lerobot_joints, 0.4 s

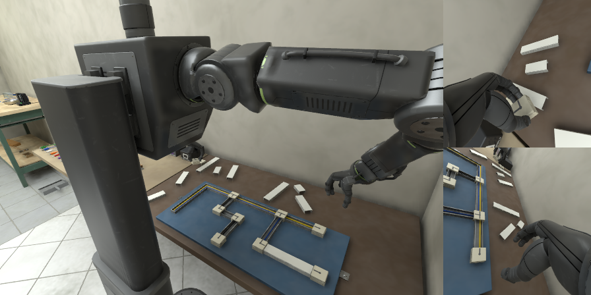R joints 16 91 -58 105 129 -25 -74, 359 -396 140, 0 0 -100, 64 77 0, 50, tips 13 8 104, 20 71 105, 5 71 106, -8 34 56, -18 33 50. L joints 48 62 -90 98 46 -29 28, 443 273 54, -11 6 -99, -87 47 13, 31, tips 13 -16 104, 20 -59 105, 5 -60 105, -8 -35 47, -18 -35 43. Torso joints 876. Base. Camera -282 -465 580, 72 56 -42, 60 -80 -5
{"right_j1.pos": 16.4, "right_j2.pos": 91.4, "right_j3.pos": -58.3, "right_j4.pos": 104.6, "right_j5.pos": 128.6, "right_j6.pos": -25.0, "right_j7.pos": -73.7, "right_grip.pos": 62, "right_thumb_x.pos": 12.8, "right_thumb_y.pos": 8.1, "right_thumb_z.pos": 104.5, "right_index_x.pos": 19.9, "right_index_y.pos": 70.8, "right_index_z.pos": 105.3, "right_middle_x.pos": 5.1, "right_middle_y.pos": 70.9, "right_middle_z.pos": 105.6, "right_ring_x.pos": -8.4, "right_ring_y.pos": 33.8, "right_ring_z.pos": 55.7, "right_little_x.pos": -18.4, "right_little_y.pos": 33.2, "right_little_z.pos": 49.7, "left_j1.pos": 47.6, "left_j2.pos": 62.3, "left_j3.pos": -89.7, "left_j4.pos": 98.4, "left_j5.pos": 45.6, "left_j6.pos": -29.4, "left_j7.pos": 28.3, "left_grip.pos": 38, "left_thumb_x.pos": 12.8, "left_thumb_y.pos": -16.3, "left_thumb_z.pos": 104.1, "left_index_x.pos": 20.0, "left_index_y.pos": -59.5, "left_index_z.pos": 105.0, "left_middle_x.pos": 5.1, "left_middle_y.pos": -59.8, "left_middle_z.pos": 104.9, "left_ring_x.pos": -8.2, "left_ring_y.pos": -35.4, "left_ring_z.pos": 47.5, "left_little_x.pos": -18.3, "left_little_y.pos": -34.9, "left_little_z.pos": 43.0, "t1.pos": 875.6, "forward.pos": 0.0, "left.pos": 0.0, "turn_left.pos": 0.0}

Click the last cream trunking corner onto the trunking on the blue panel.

{"right_j1.pos": 16.3, "right_j2.pos": 91.5, "right_j3.pos": -58.4, "right_j4.pos": 104.7, "right_j5.pos": 128.8, "right_j6.pos": -24.9, "right_j7.pos": -73.9, "right_grip.pos": 62, "right_thumb_x.pos": 12.9, "right_thumb_y.pos": 8.2, "right_thumb_z.pos": 104.5, "right_index_x.pos": 20.1, "right_index_y.pos": 71.2, "right_index_z.pos": 105.1, "right_middle_x.pos": 5.0, "right_middle_y.pos": 71.6, "right_middle_z.pos": 105.6, "right_ring_x.pos": -8.4, "right_ring_y.pos": 33.7, "right_ring_z.pos": 55.7, "right_little_x.pos": -18.2, "right_little_y.pos": 33.2, "right_little_z.pos": 49.8, "left_j1.pos": 59.8, "left_j2.pos": 53.8, "left_j3.pos": -99.9, "left_j4.pos": 92.5, "left_j5.pos": 79.3, "left_j6.pos": -34.0, "left_j7.pos": -23.2, "left_grip.pos": 20, "left_thumb_x.pos": 14.7, "left_thumb_y.pos": -38.3, "left_thumb_z.pos": 98.2, "left_index_x.pos": 19.0, "left_index_y.pos": -49.2, "left_index_z.pos": 102.5, "left_middle_x.pos": 4.4, "left_middle_y.pos": -49.0, "left_middle_z.pos": 100.9, "left_ring_x.pos": -8.3, "left_ring_y.pos": -35.2, "left_ring_z.pos": 47.6, "left_little_x.pos": -18.1, "left_little_y.pos": -35.0, "left_little_z.pos": 43.0, "t1.pos": 875.6, "forward.pos": -0.1, "left.pos": 0.0, "turn_left.pos": 0.0}
